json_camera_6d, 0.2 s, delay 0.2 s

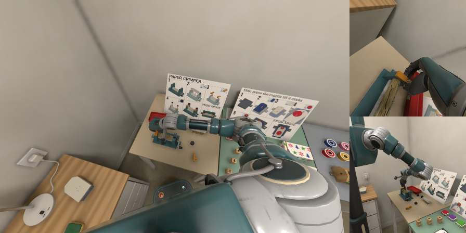R -114 90 760, 2 38 92, -96 -23 12, 13, tips 15 32 124, 23 61 125, 7 60 125, -10 40 62, -21 39 55. Base. Head -17 57. Camera 779, 0 -54 -84
{"arm": {"position": [-0.114, 0.090, 0.760], "rotation": [-0.264, 0.893, -0.365, -0.964, -0.235, 0.123], "gripper": 0.013, "thumb": [0.015, 0.032, 0.124], "index": [0.023, 0.061, 0.125], "middle": [0.007, 0.060, 0.125], "ring": [-0.010, 0.040, 0.062], "little": [-0.021, 0.039, 0.055]}, "base": [0.000, 0.000, 0.000], "head": [-0.294, 1.000]}

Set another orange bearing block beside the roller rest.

{"arm": {"position": [-0.113, 0.087, 0.756], "rotation": [-0.264, 0.893, -0.366, -0.964, -0.235, 0.123], "gripper": 0.000, "thumb": [0.016, 0.047, 0.119], "index": [0.022, 0.054, 0.122], "middle": [0.006, 0.052, 0.121], "ring": [-0.010, 0.040, 0.058], "little": [-0.021, 0.039, 0.053]}, "base": [0.000, 0.000, 0.000], "head": [-0.293, 0.999]}
